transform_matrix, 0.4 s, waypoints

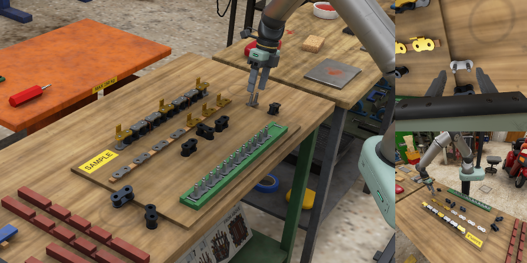R 372 -394 64, 14 17 -97, -64 -73 -22, 58. Camera 727 1237 887, -10 -85 -52, -99 7 8
matrix: 0.754 -0.642 0.140 0.372 -0.657 -0.734 0.174 -0.394 -0.009 -0.223 -0.975 0.064; gripper: 0.058

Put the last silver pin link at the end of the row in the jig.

matrix: 0.753 -0.644 0.133 0.377 -0.658 -0.734 0.172 -0.388 -0.013 -0.217 -0.976 0.032
